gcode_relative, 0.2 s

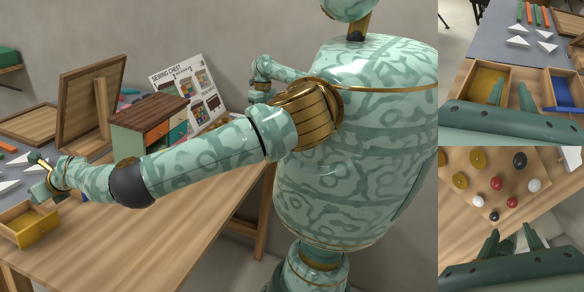R 429 -367 118, -12 7 -99, -31 -95 -3, 50. L 668 430 89, 75 6 -66, 8 -100 0, 30. Base. Camera -166 798 716, 49 -72 -49, -81 -59 5

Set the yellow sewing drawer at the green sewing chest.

T2 G91 G1 X0.0 Y0.4 Z0.1
